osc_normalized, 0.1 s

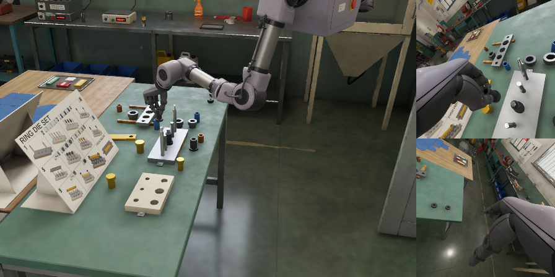R 449 -425 376, 0 0 -100, 100 0 0, 96, tips 15 -12 123, 26 105 124, 5 106 125, -16 106 122, -40 102 103. L 481 341 175, 0 1 -100, -98 18 0, 13, tips 15 -32 124, 22 -61 125, 5 -58 125, -12 -43 56, -28 -40 51. Base. Camera -608 1380 869, 55 -68 -48, -78 -63 2

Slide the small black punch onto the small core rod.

[0.000, 0.000, 0.000, 0.000, 0.000, 0.000, -1.00, 0.000, 0.000, 0.000, 0.000, 0.000, 0.000, 0.000, 0.000, 0.000, 0.000, 0.000, 0.000, 0.000, 0.000, 0.000, -0.085, 0.039, -0.022, 0.002, -0.002, -0.037, 1.00, 0.000, 0.000, 0.000, 0.000, 0.000, 0.000, 0.000, 0.000, 0.000, 0.000, 0.000, 0.000, 0.000, 0.000, 0.000, 0.000, 0.000, 0.000]
